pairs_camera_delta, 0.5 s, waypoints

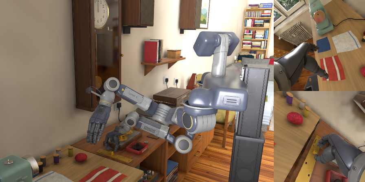R -146 336 1429, -8 97 22, -84 -18 50, 33, tips 15 23 124, 24 71 126, 6 71 125, -10 40 66, -21 39 59. L -188 198 1124, -9 92 37, 32 -32 89, 96, tips 15 12 123, 21 -106 124, 4 -106 125, -13 -107 122, -28 -104 102. Base. Camera 709, 2 -97 -24

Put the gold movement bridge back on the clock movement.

R: position x=-5 y=+21 z=+5 rotation rx=-1.1 ry=+1.6 rz=-6.8 grip=-10 thumb thumb_x=+0 thumb_y=+6 thumb_z=+0 index index_x=+0 index_y=-5 index_z=+0 middle middle_x=+0 middle_y=-5 middle_z=+0 ring ring_x=+0 ring_y=+0 ring_z=+0 little little_x=+0 little_y=+0 little_z=+0 | L: position x=+0 y=+0 z=+0 thumb thumb_x=+0 thumb_y=+0 thumb_z=+0 | base forward=+0 left=+0 turn_left=+0.0
